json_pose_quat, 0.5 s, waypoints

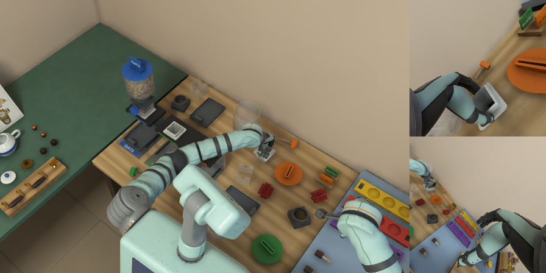R 361 -293 468, -1 0 -100, 100 0 -1, 74, tips 13 -4 104, 18 83 105, 3 82 105. L 700 106 55, 0 0 -100, -99 13 0, 51, tips 12 -6 104, 18 -67 106, 3 -70 105. Base. Camera -242 -281 1478, 48 35 -80, 58 -81 -1
{"right": {"position": [0.361, -0.293, 0.468], "rotation": [0.002, -0.707, -0.707, 0.001], "gripper": 0.074, "thumb": [0.013, -0.004, 0.104], "index": [0.018, 0.083, 0.105], "middle": [0.003, 0.082, 0.105]}, "left": {"position": [0.700, 0.106, 0.055], "rotation": [0.002, -0.660, 0.751, -0.001], "gripper": 0.051, "thumb": [0.012, -0.006, 0.104], "index": [0.018, -0.067, 0.106], "middle": [0.003, -0.070, 0.105]}, "base": [0.000, 0.000, 0.000]}

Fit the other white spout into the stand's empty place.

{"left": {"position": [0.697, 0.109, 0.084], "rotation": [0.001, -0.660, 0.751, 0.000], "gripper": 0.034, "thumb": [0.013, -0.022, 0.103], "index": [0.018, -0.058, 0.105], "middle": [0.003, -0.064, 0.104]}}
